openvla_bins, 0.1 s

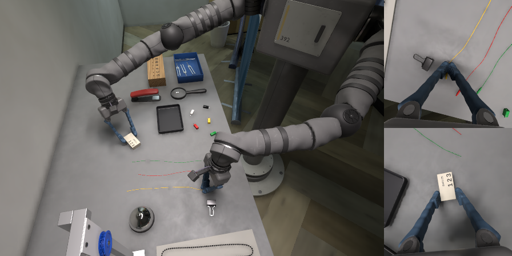R -275 34 910, 30 82 49, -75 52 -41, 38. L 52 219 771, -19 66 72, -35 -73 58, 0. Camera 756, 0 -62 -78

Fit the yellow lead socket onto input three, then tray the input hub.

128 128 128 128 128 128 0 134 127 129 130 132 125 0
